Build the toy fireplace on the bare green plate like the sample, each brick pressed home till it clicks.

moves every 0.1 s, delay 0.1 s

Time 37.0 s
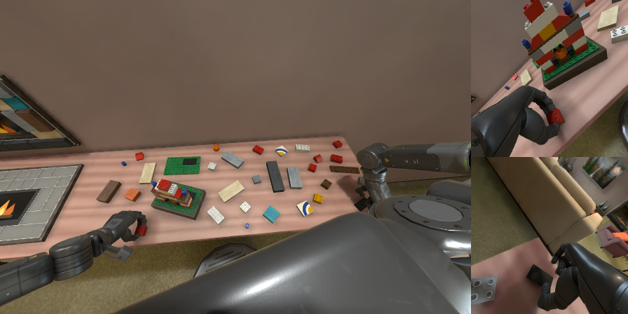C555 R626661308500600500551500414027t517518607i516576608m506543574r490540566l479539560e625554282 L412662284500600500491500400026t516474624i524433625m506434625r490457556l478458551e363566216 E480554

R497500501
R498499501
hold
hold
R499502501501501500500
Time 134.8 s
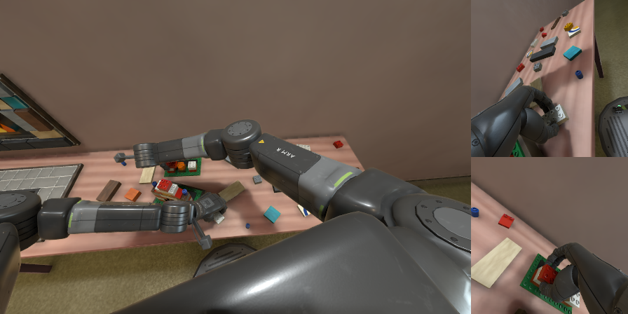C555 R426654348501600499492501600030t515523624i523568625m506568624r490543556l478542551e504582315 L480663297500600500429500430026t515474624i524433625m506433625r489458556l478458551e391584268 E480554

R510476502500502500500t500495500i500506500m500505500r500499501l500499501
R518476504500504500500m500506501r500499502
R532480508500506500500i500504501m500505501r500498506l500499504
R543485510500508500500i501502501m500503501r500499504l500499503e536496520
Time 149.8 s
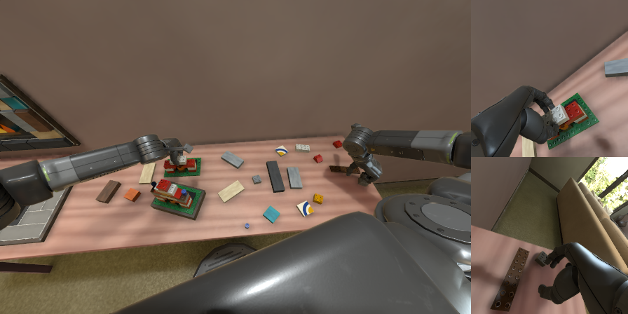C555 R626655334499600500595501468042t515518624i524575625m507575625r490541566l479539559e623557286 L439644348499600501507501400026t515474624i524433625m507433625r489458556l478458551e387570271 E480554

R527502496500508500500
R513501498500505500500
R504500499
hold
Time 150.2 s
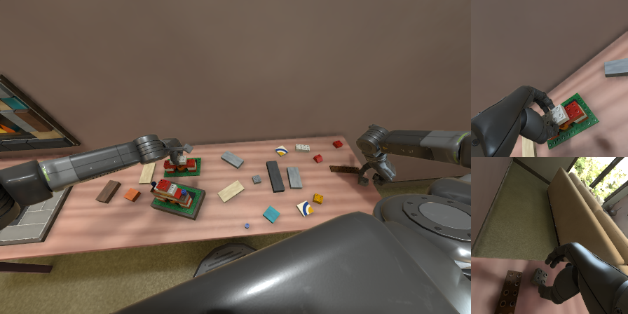C555 R636656333499600500590501457042t515518624i524575625m507575625r490541566l479539559e624556285 L438644348499600501507501400026t515474624i524433625m507433625r489458556l478458551e386570271 E480554

R500499499
hold
hold
Lt503479494
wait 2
R498498499 L498499499
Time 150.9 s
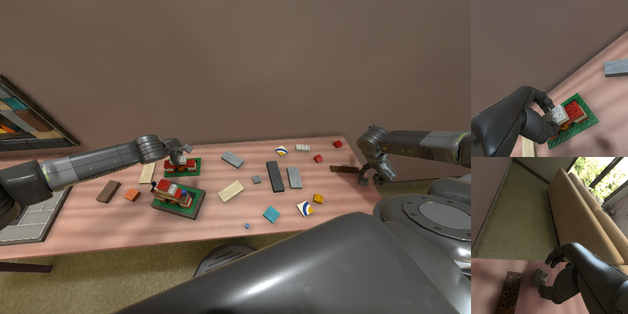C555 R637656333500600500590500457042t515518624i524575625m507575625r490541566l479539559e624557285 L439644348499600501507501400026t515474624i524433625m507433625r489458556l478458551e387570271 E480554

L498499498
hold
hold
hold
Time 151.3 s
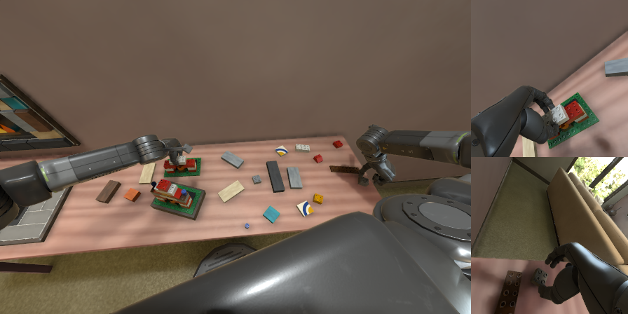C555 R637656333500600500590501457042t515518624i524575625m507575625r490541566l479539559e624557285 L438644348499600501507501400026t515474624i524433625m507433625r489458556l478458551e386570271 E480554

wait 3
R498501500 L499501500
R498505500500501500500 L499502500
R499509500 L499503500
R499511500t500503500i500498500m500497500 L499503500
R499510500t500505500i500495500m500495500 L499504500e502499502
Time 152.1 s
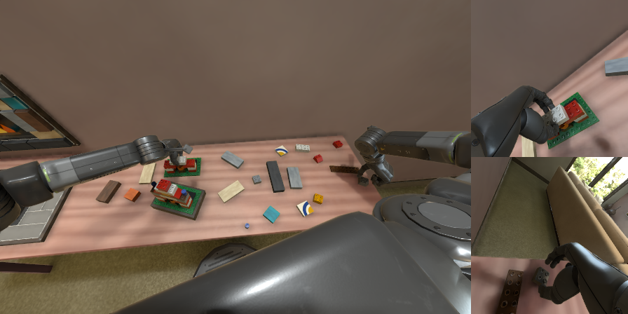C555 R636659333500600500590500456042t515518624i524575625m507575625r490541566l479539559e623558287 L438645348499600501507501400026t515474624i524433625m507433625r489458556l478458551e387571271 E480554

R499508499500500499500t500505500m500495500 L499504499
R499505499t500504500i500495500m500495500 L499507499
R499502500t500504500i500495500m500495500 L499510499
Rt500504500i500495500m500495500 L499511499
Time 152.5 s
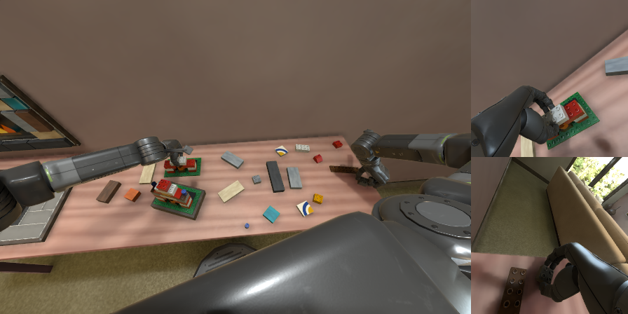C555 R636663334500600500590500457031t515523624i524570625m507569625r490541566l479539559e622560290 L438647349499600501507501400026t515474624i524433625m507433625r489458556l478458551e387571271 E480554

R499499500t500499500i500498500m499500500 L499510499
Rt501508498i499497499m499497498r500500499 L499510499
Rt501517496i499494498m499493497r500500497l500500497
Rt502523493i499491497m500490496
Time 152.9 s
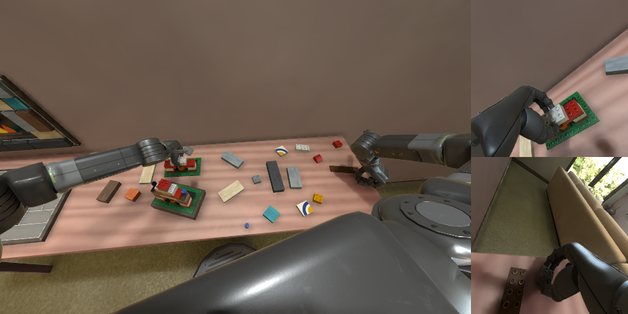C555 R636663334500600500590500456029t515523624i524567625m506567625r490541566l479539559e622560290 L438648349499600502507502400026t515475624i524434625m506433624r489458556l478458551e387572272 E480554

Rt502521494r500500497
Ri499490497m500489496r500500497l501501498
Rl501501498
R499499501r500500497l501501498
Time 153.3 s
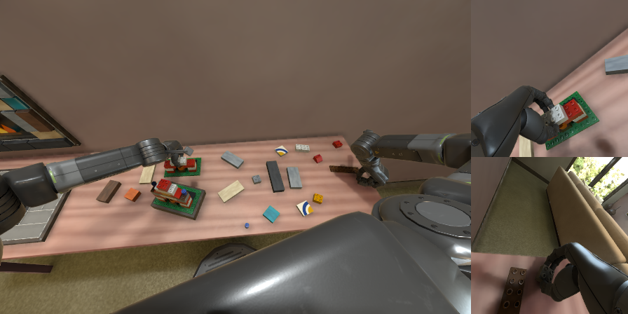C555 R636663334500600500590500456026t515526624i524567625m507567625r490541562l479540556e622560290 L438648349499600501507502400026t515475624i524434625m506433624r489458556l478458551e387572272 E480554

R499499502l500500498
Rt501521494r500501497l500500498
hold
Rr500501498l500501498
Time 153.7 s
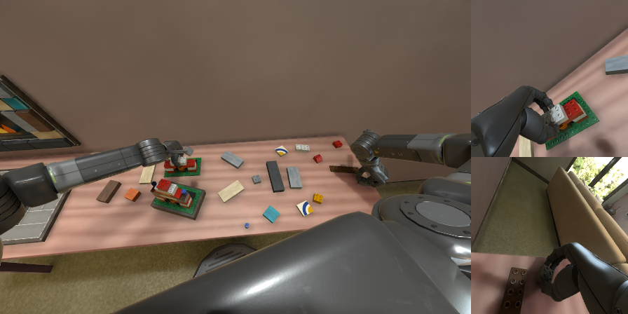C555 R636663334500600500590500456026t515526624i524567625m507567625r490541559l479540553e621560290 L438648349499600501507502400026t515475624i524434625m506433624r489458556l478458551e387572272 E480554

hold
R499495501 L499505498t501489498i499505499m500504499
R498488501r499501499l500501499 L499501498t499500500i500501500m500501500
R495482500500499500500 L499500499t500501500i500499500m500499500
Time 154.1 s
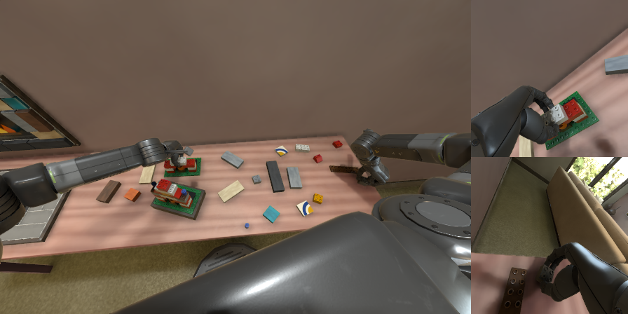C555 R636662334500600500590500456026t515526624i524567625m507567625r490542557l478541551e622560290 L438648349499600501507501400027t515475625i524433625m507433624r489458556l478458551e387572271 E480554

R488478500500496500500 L499500499t500501500i500499500m500499500
R477478501500493500500 L499495498t500501500i500498500m500498500
R464480502500489500500 L499487498t500502500i500497500m500497500
R454483503500485500500 L503480496500502500500t500506500i500493500m500493500r500500503l500501503
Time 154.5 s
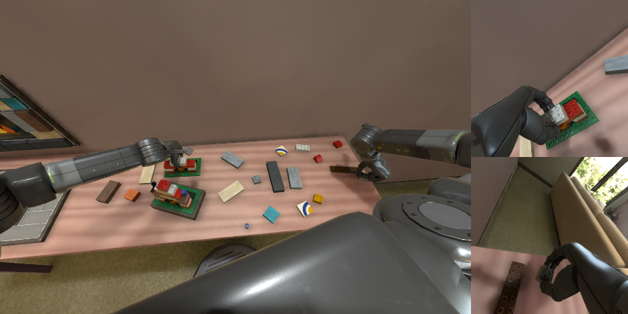C555 R629654334500600500593500463026t515526624i524567625m507567625r490542556l478542551e624557286 L438647348499600501507501400032t515477625i524431625m507431625r489458556l478458551e387571271 E480554

R447486504500483500500 L510477491500505500500r500501504
R445488504500483500500 L520480483500510500500t501503500r501503504l501502506e496486500
R444489504499482500500 L530485476500515500500m500499501r500501505l501501503e498488501
R443490504499482500500 L537492469499518500500r500501505l500500503e500495501
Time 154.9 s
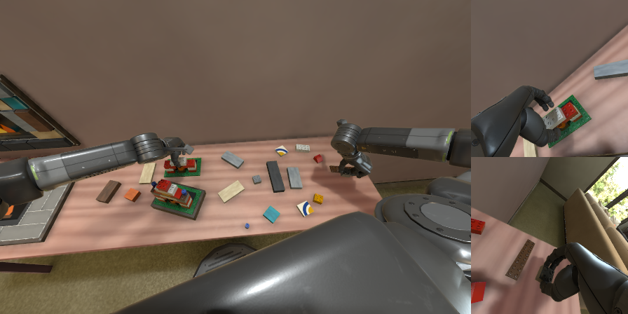C555 R608648336501600500599499487026t515526624i524567625m507567625r490542556l478542551e623557287 L444638344499600501496501400043t515482625i524425625m507424625r490460561l478460556e385566270 E480554

R445491504500483500500 L538498468499519499500r500499503l500500502e502499502
R444492504500482501500e485509524 L540504467499520499500r500500502e504502504
R444492504500482501500 L540507467500521499500r500500502l501500501e507505506
R444493504500482500500 L540510467500521500500l501500501e510508508
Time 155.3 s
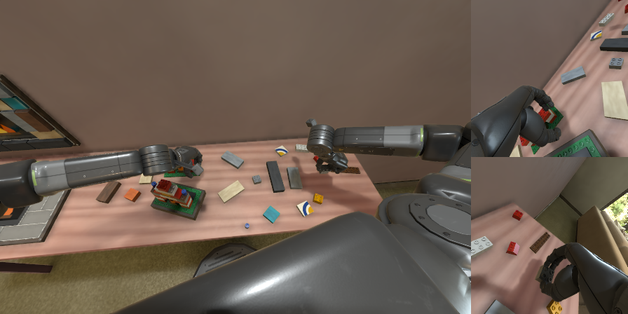C555 R584645338500600500599500513026t515526624i524567625m507567625r490542556l478542551e618561296 L461639331499600500468500405043t515482625i524424625m507424626r490460565l478460558e386566271 E480554

R444494504500482500500 L539513467499520500500e512510509
R444494504499482500500 L539514467499520500500l500501501e515511511
R444493504500482500500 L539515467500520499500e518511512
R443494504500482501500 L540516466500520499500
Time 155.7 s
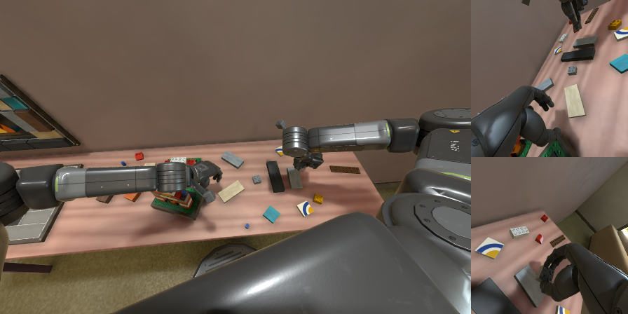C555 R561642340501600499592500539026t515526624i524567625m507567625r490542556l478542551e608566308 L478644317499600500442499419043t515482625i524424625m507424626r490460566l479461559e391569275 E480554

R444494503500482501500 L540515467500520499500
R444495504500482500500 L538516469500519499500
R444494504500482500500e460504525 L533514472500517499500
R444494504500482500500e457494526 L525512478500513500500
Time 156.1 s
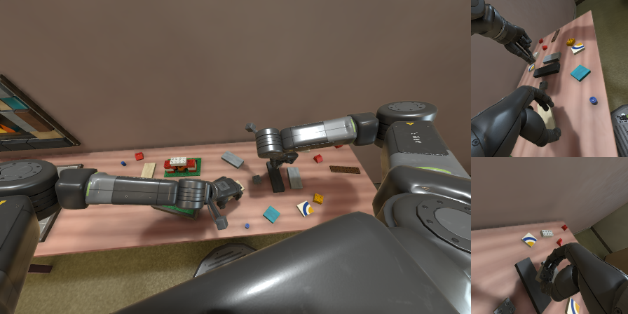C555 R537640342501600499579500562026t515526624i524567625m507567625r490542556l478542551e593571319 L495651304500600500421500438043t515482625i524424625m507424626r490460566l478461560e400575280 E480554

R445495503500483501500e457494522 L514510487500507500500
R445495503500483501500e459498517 L505507494500503500500
R444496503499482500500 L501502497
R445496504500482500500
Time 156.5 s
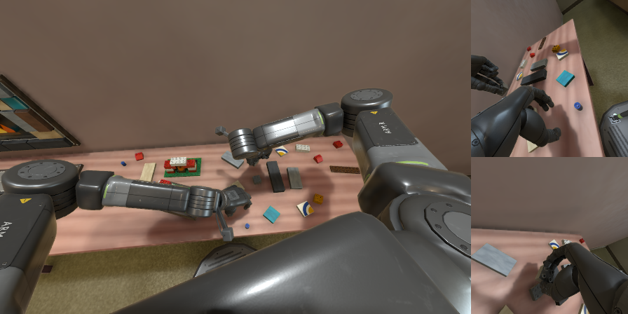C555 R514639344501600499560501580026t515526624i524567625m507567625r490542556l478542551e575570329 L500655299500600500415500447043t515482625i524424625m507424626r490460566l478461560e406579282 E480554

R444496504500482501500
R444497504500482501500
R444498503500482501500
R445499503500482501500
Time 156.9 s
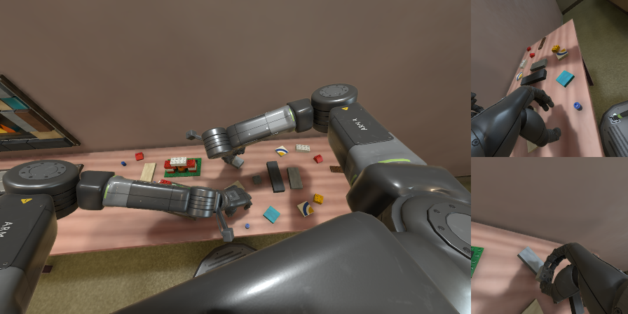C555 R490638346501600498537501593026t515526624i524567625m507567625r490542556l478542551e558569333 L501655299500600500416500446043t515482625i524424625m507424626r490460566l478461560e406579282 E480554

R445500503500482501500
R445501504500482501500
R446503504500483500500
R451506503500484501500
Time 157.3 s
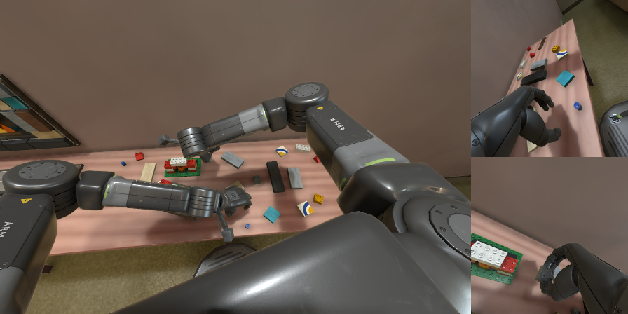C555 R467639348501600498512502599026t515526624i524567625m507567625r490542556l478542551e542569333 L501655299500600500416500446043t515482625i524424625m507424626r490460566l478461560e406579282 E480554

R460509502500487501500
R473511501501491501500
R486511500501495501500
R494509500
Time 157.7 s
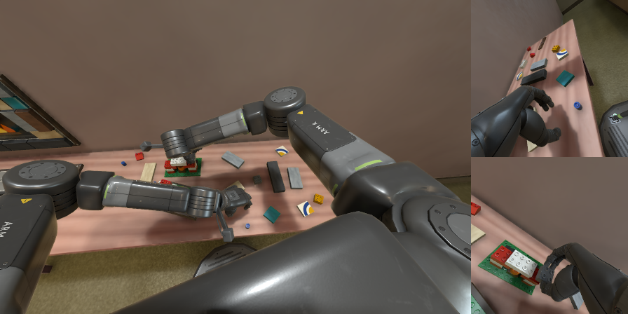C555 R452643349501600498495502600026t515526624i524567625m507567625r490542556l478542551e529570331 L501655299500600500416500446043t515482625i524424625m507424626r490460566l478461560e407579282 E480554

R499505500
R501502500500500500500
R501500499
hold
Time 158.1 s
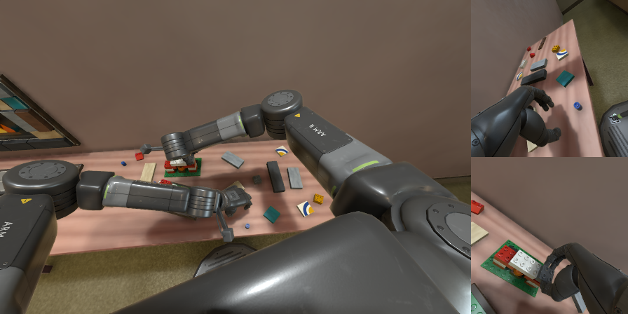C555 R451645349501600498494502600026t515526624i524567625m507567625r490542556l478542551e528572330 L501655299500600500416500446043t515482625i524424625m507424626r490460566l478461560e406579282 E480554

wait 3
R502499498 L501499500
hold
hold
L501499499
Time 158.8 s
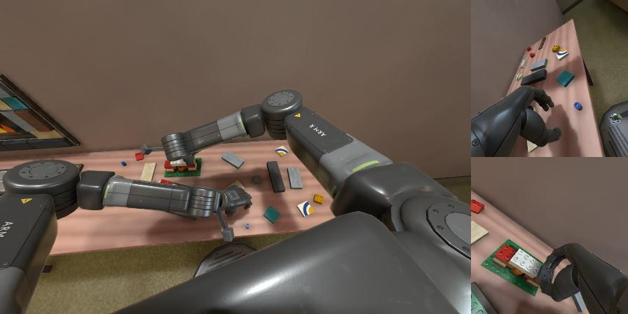C555 R451645349501600498494502600026t515526624i524567625m507567625r490542556l478542551e528572330 L501655299500600500416500446043t515482625i524424625m507424626r490460566l478461560e407579283 E480554

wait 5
R499499499
R498500500
R498502500
R499503499t503521494m499490497r500501500
